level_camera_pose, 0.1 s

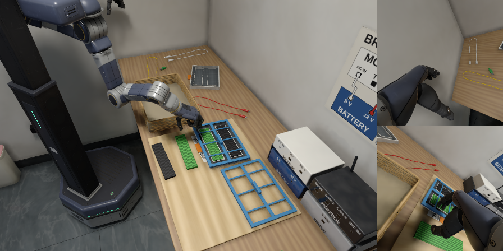R -2 720 775, 1 100 1, 97 -1 25, 52, tips 15 14 125, 23 80 126, 6 80 125, -10 40 66, -22 39 60. L -402 446 1430, 0 100 0, -47 0 -88, 96, tips 15 12 123, 21 -106 124, 4 -106 125, -13 -107 122, -28 -104 102. Base. Camera 804, 0 68 73, 100 0 0
R500680444501600501597499525052t500500500i500500500m500500500r500500500l500500500 L400612608500600500453500412096t500500500i500500500m500500500r500500500l500500500 B500500500

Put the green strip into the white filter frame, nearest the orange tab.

R497684432501600500596499527052l500500499
